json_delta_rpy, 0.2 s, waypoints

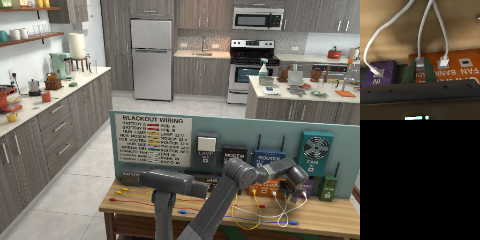R 565 -525 51, 50 1 -86, 0 100 1, 16. Base. Camera -670 -94 983, 91 11 -40, 12 -99 2

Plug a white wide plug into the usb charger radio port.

{"arm": {"position": {"x": 8.1, "y": -0.2, "z": -0.7}, "rotation": {"roll": -0.2, "pitch": -0.6, "yaw": -0.1}, "grip": 0.00}}
